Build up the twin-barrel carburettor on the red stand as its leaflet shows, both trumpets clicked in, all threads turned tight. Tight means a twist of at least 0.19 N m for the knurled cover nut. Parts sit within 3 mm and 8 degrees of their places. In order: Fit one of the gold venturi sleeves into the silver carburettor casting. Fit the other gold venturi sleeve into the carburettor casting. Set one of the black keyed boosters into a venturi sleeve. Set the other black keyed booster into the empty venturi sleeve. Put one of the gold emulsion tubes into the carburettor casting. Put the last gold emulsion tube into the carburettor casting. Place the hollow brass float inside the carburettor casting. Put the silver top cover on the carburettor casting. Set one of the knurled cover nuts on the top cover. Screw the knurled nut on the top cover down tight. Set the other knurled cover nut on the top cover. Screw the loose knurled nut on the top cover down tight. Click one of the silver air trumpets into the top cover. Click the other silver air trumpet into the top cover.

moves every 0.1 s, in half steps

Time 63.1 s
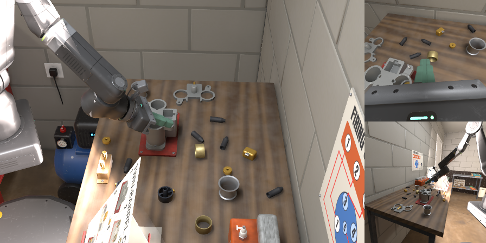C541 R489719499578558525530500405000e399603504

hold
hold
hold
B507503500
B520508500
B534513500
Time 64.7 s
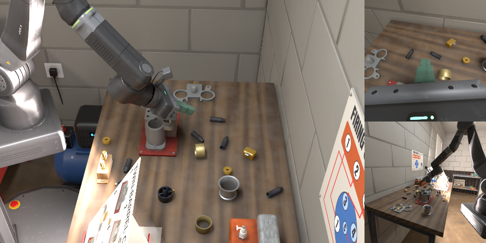C541 R505719513578558525530500405000e414603519

hold
R500504500499500508540
R504510499496502516540
R509514495494502525540
R511518491493502533540
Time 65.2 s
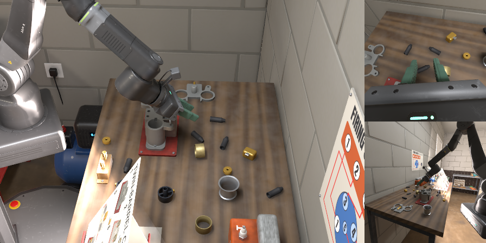C541 R506721512569569523530502405045e416603522

R514518490491504535530
R514518490489504535500
R514518490489504537500
R512518490491506537500
R510518489491506537500
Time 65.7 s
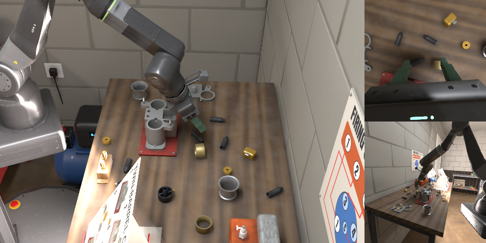C541 R510726509542590514525504403064e424607528

R510518489491504537500
R510516489489504537500
R510516489491504537500
R510514489491504537500
R510514489491504535500
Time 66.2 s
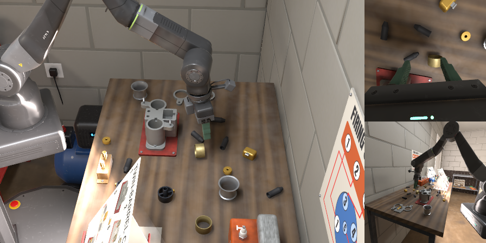C541 R513731506509599505521503402064e437616529

R509512491491504535500
R507512491491504537500
R510512489491502537500
R510512489493502535500
R509512491493504535500
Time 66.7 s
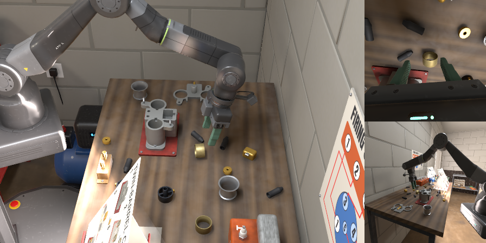C541 R517735503475597498516502401064e452632529

R509512491491504537500
R509514491491504537500
R509518493493502533500
R505526495495502523500
R500530498496502514500
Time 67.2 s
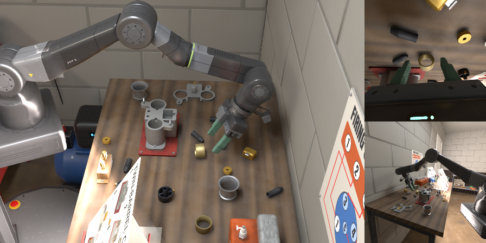C541 R519740501450586493513500401064e466656529

R496520499
hold
hold
hold
R488506498500500500494
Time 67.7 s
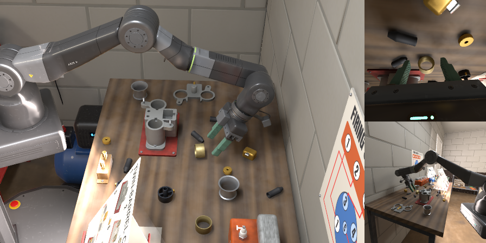C541 R519743501448585493513500401064e467659529

R478514497
R474516496
R478514499
R480512499
R484510500
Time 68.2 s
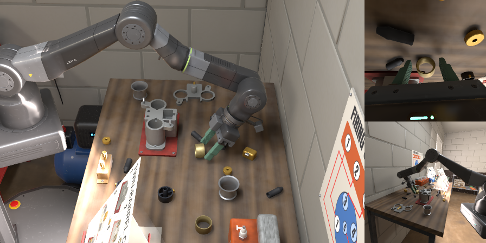C541 R514747500447585493513500401058e466655529

R490506501
hold
hold
R498498500500502500460
R498498500500502500460
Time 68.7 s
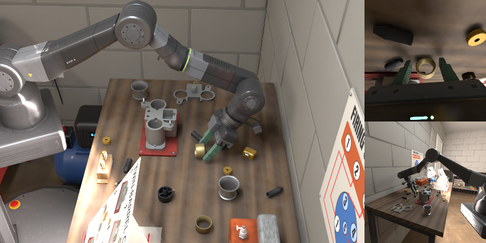C541 R513748500447585494512500401058e466655528

R496498501500500500460
hold
R498498502
R500498500500500500460
R498498500500500500490
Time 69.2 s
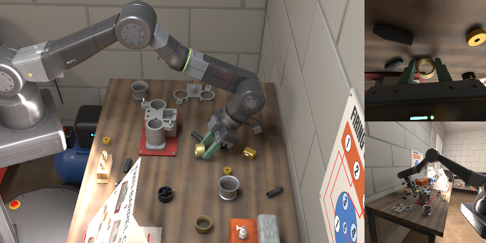C541 R513748500447585494512500401042e466655528

R496498501500500500490
R498498502500500500490
hold
hold
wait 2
R496470501
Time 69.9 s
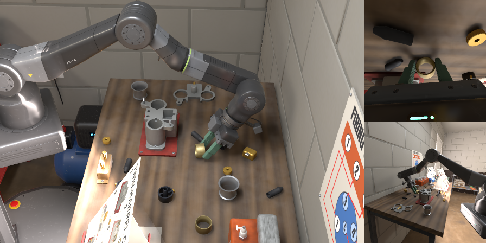C541 R513748500447585494512500401042e466655528

R496438501500500498500
R494410501501498494500
R488398500503498490500
R473400502509494477500
R457412506515490462500
